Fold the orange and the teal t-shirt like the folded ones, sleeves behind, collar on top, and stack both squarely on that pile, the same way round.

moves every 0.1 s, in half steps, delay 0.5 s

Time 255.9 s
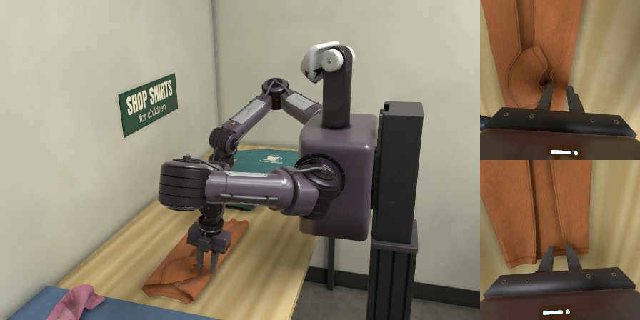C520 R473685602488599504406487532023e529586647 L471683524488599504594513468028e470587454

R510480493 L498474494497508499500
R510476493499500498503 L497472493499508498504
R508474492499500498500 L496472491499506498500e512474493
R507476491499500498503 L496472491499506498500e514464496
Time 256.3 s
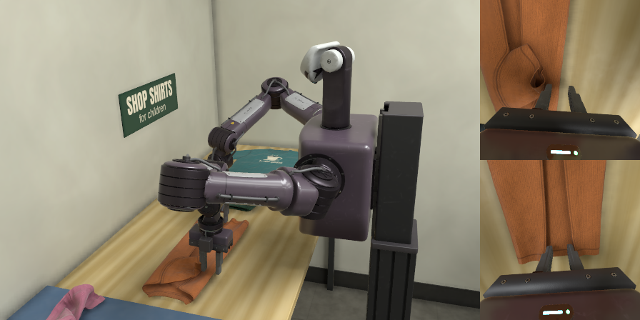C520 R476684601495600502405495532028e529585647 L473683523496600502594504466033e470587454

R506478493498500496500 L496474491498508496500e512474497
R504480494498500496507 L495480489498508496509
R501484493 L493486490499508498500
R499490494500500500511 L493494490500508500511
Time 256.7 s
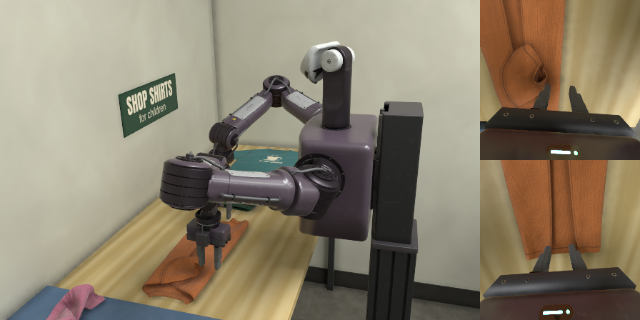C520 R478679600497600501405497532035e530583647 L472677522497600501592503461037e473583452

R499492494 L490498491500510500500
R499492494500500500511 L485498491498512501511
R499494494 L480498493498512501500
R499494494500500500511 L476498495500512500510
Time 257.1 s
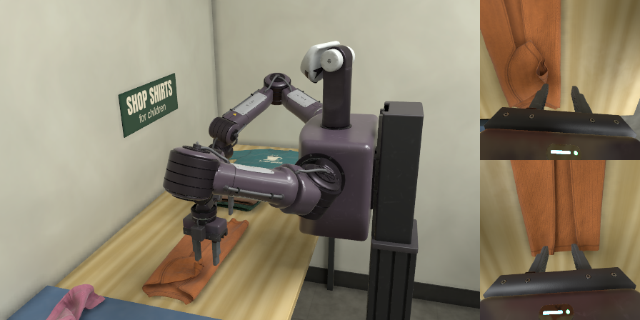C520 R478675598499600500405499532045e530581646 L470673520500600500589500455046e475580450

R497494493 L473500494500512500500
R497494493500500500509 L471500493500512500509
R497496493 L470498495500510500500
R496498495500500500507 L471498497501510502508
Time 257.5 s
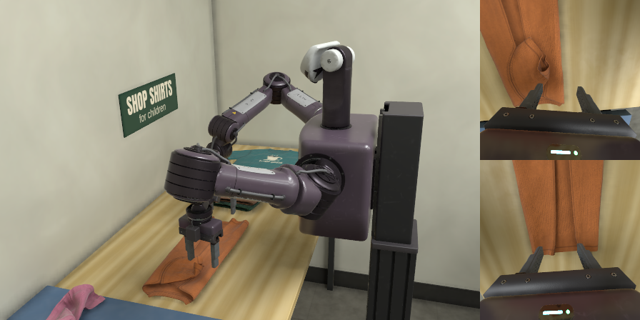C520 R478674597499600500405499532067e529581645 L467672518500600500585500448068e476580449

R496498495 L472498497501510502500
R498496494500500500507 L472498497500508500506
R498496494 L474498496500506500500
R496498495500500500504 L477498497500506500505
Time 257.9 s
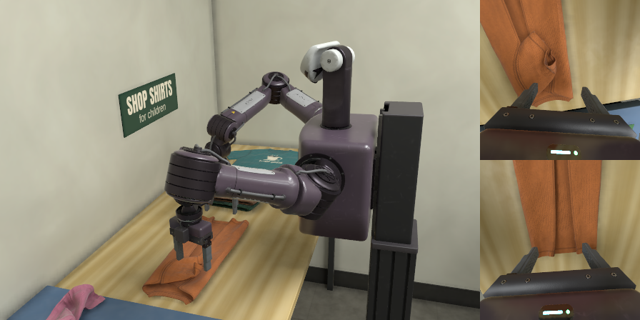C520 R477673595499600500405499532088e528580644 L460672516500600500580500440087e476580448

R497500497 L480498498500506500500
R497498497500500500504 L482500499500506500504
L484500498499506503500e498490512
R499498498 L487498499e498492510
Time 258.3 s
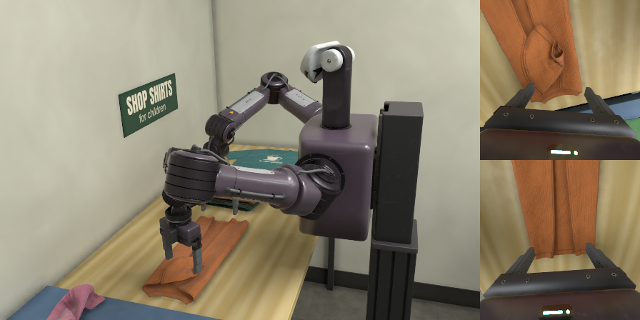C520 R476672594499600500405500532102e527580643 L453672516500600500576500435101e475581449

L494496501500502500500
hold
R502500499
hold
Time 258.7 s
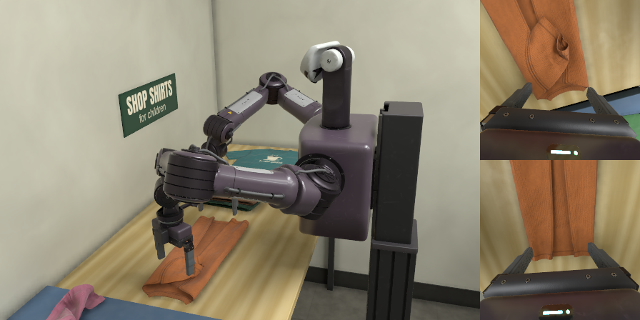C520 R474672593500600500405500532110e526580642 L449673515500600500573500432110e475580450

hold
R503502501 L503500507500498500500
R503506501 L503500516500496500500
R503512501 L502502525500496500500
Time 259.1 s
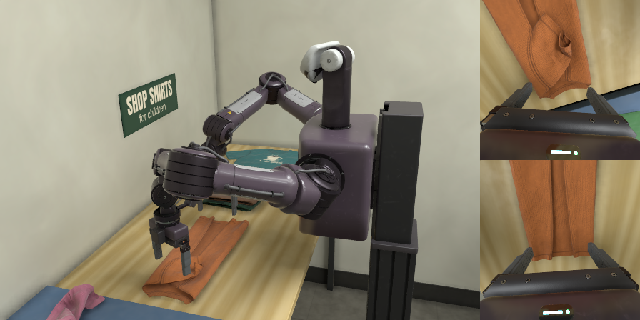C520 R474672593500600500405500532110e525580642 L448672515500600500572500431110e475580450

R500514500 L504504531500496500500
R500516500 L506508534500494500500
R503518501 L506510534501494502500
R503520501 L507512532501494502500
R502518499 L506514530500492500500
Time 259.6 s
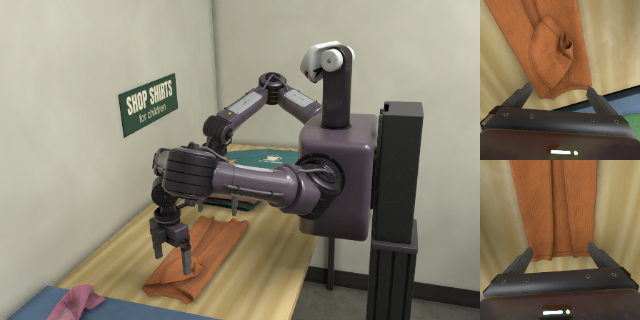C520 R474673593500600500405500532110e525581642 L448673517500600500574500432110e473580453

R502518499 L507516525500492500500
R502518499 L508516525500494500500
R502518499 L509518522500496500500
R503518501 L509520520500496500500
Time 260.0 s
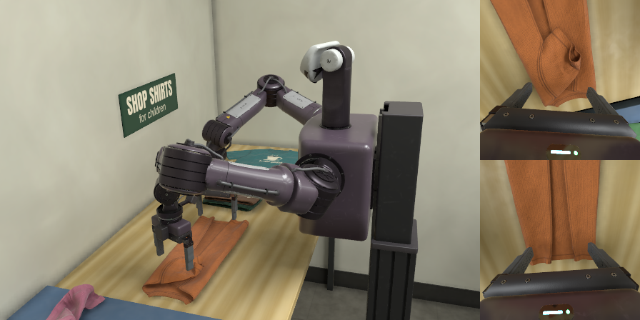C520 R474678593500600500405500532110e524583642 L448675525500600500576500435110e470581459

R503516501e493504494 L509522516e493506520
R502514499 L509522511
R502512499 L509518507
R502508499 L508514503
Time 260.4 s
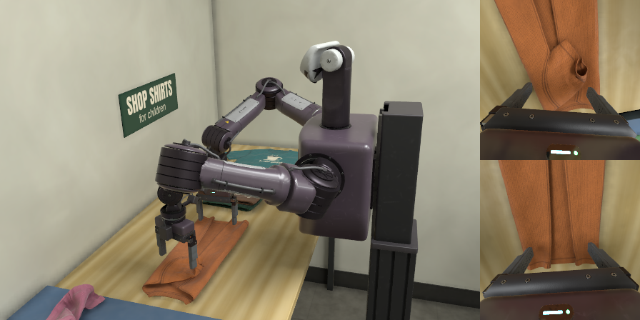C520 R474682593500600500405500532110e523585642 L450679531500600500580500440110e468583465

R502504499
hold
hold
hold
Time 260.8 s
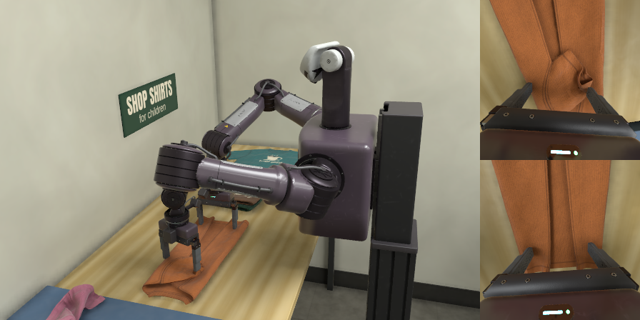C520 R474686593500600500405500532110e522586641 L451684534500600500581500441110e467584468

R500500500 L502504499
R500506500 L502510499
R502510499 L502512499
R502508499 L503508501
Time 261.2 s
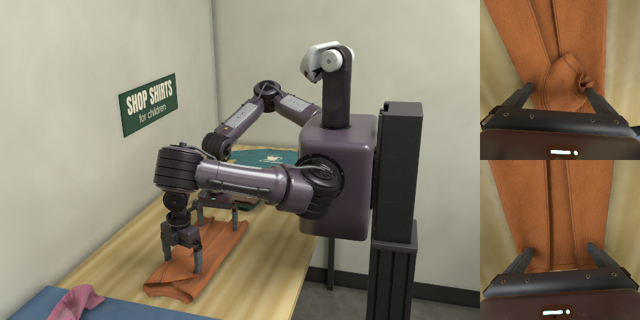C520 R474687593500600500405500532110e522587641 L452685534500600500580500441110e466585469

R502506499 L503504501
L502504499
R502504499 L502504499
L502504499
L502506499
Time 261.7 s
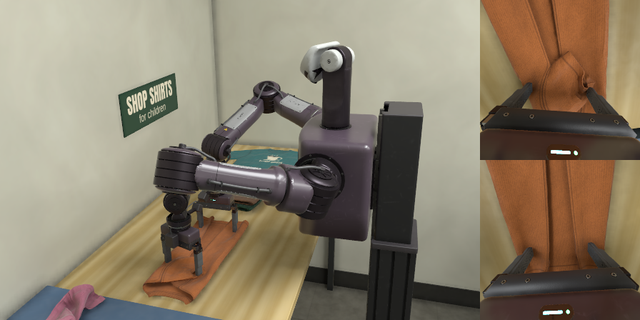C520 R474688593500600500405500532110e521587641 L452687534500600500580500441110e466586469

hold
R501506502500498500500 L504502498500498500500
R497504503500494500500 L506502499500494500500
R492504508500490500500 L511504500500492500500
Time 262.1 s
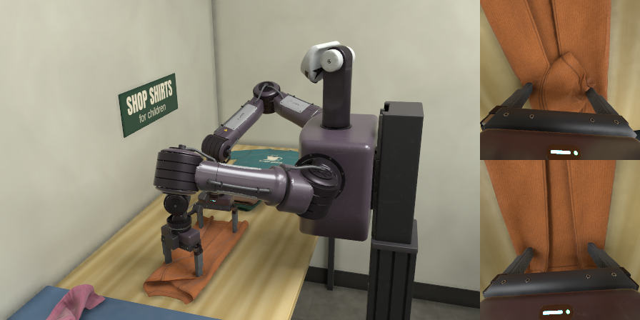C520 R474689593500600500405500532110e521588641 L452688535500600500580500441110e466586469

R489504509500488500500 L513504499500488500500
R487504510500488500500 L515504500500486500500
R485504511500486500500 L517504499500484500500
R481504512500482500500 L520504500502482499500
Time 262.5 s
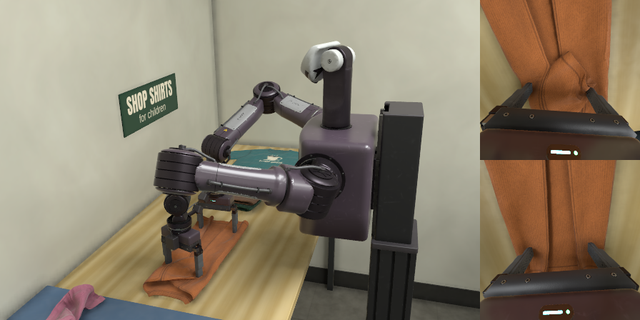C520 R474689594500600500405500531110e521588641 L452688535499600500581500441110e466587469

R478504514500480500500 L522504501502480499500
R475504513500478500500 L523504503500478500500
R475504513500476500500 L526504504499478498500
R474504511501476502500 L528504505499476498500
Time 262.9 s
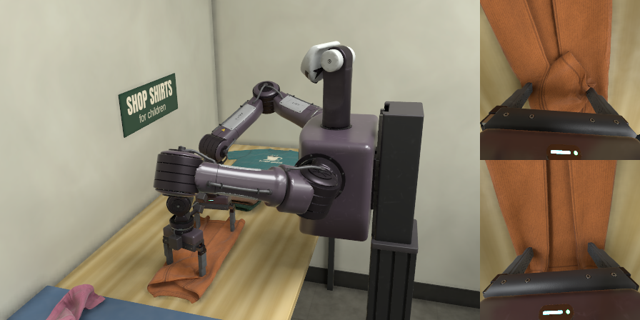C520 R471689595500600500403500523110e520587640 L454688535499600500586501449110e466587469

R473504509501476502500 L527504506500476500500
R473504507502476499500 L527504506500476500500
R473504507502476499500 L527504508500476500500
R474504505500476500500 L525504509500476500500
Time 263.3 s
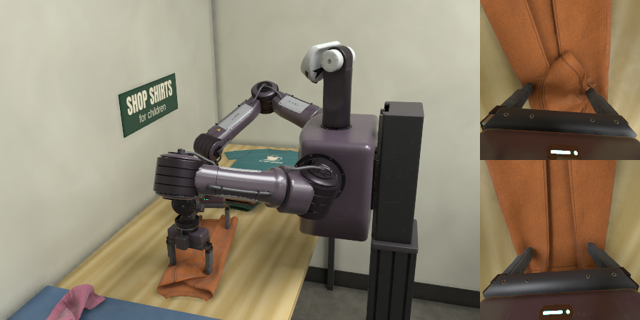C520 R465689598500600499400500507110e519587638 L458688535500600500593501463110e465589468

R473504503500478500500 L527504508500476500500
R481504502500482500500 L522504506500482500500
R492504501 L512504503
hold
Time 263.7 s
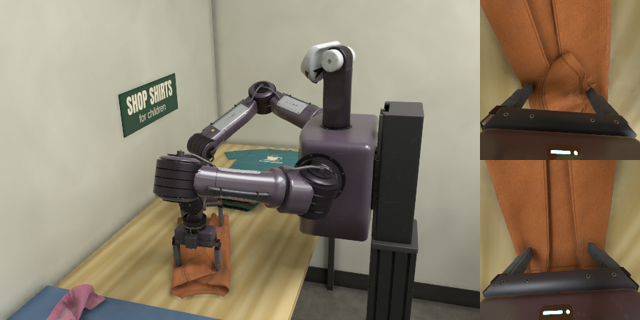C520 R459688599500600500401500489110e516586634 L463688537500600500598500480110e465590469

hold
hold
R496504500500494500500 L508504503499494498500
R485504500500484500500 L518502507499484498500
